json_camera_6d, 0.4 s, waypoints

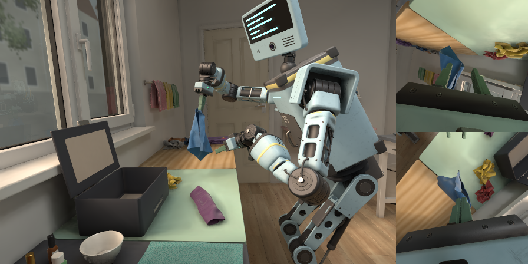R 16 -126 1239, -17 99 -1, -57 -11 -81, 2. L 112 84 1118, -59 36 72, -74 13 -66, 46. Base. Camera 389, -5 -99 -14
{"right": {"position": [0.016, -0.126, 1.239], "rotation": [0.803, 0.134, -0.580, -0.571, -0.107, -0.814], "gripper": 0.002}, "left": {"position": [0.112, 0.084, 1.118], "rotation": [0.332, 0.924, -0.191, -0.738, 0.129, -0.662], "gripper": 0.046}, "base": [0.000, 0.000, 0.000]}

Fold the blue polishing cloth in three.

{"right": {"position": [0.016, -0.126, 1.239], "rotation": [0.803, 0.134, -0.581, -0.571, -0.107, -0.814], "gripper": 0.000}, "left": {"position": [0.105, 0.080, 1.124], "rotation": [0.322, 0.926, -0.199, -0.759, 0.126, -0.639], "gripper": 0.040}, "base": [0.000, 0.000, 0.000]}
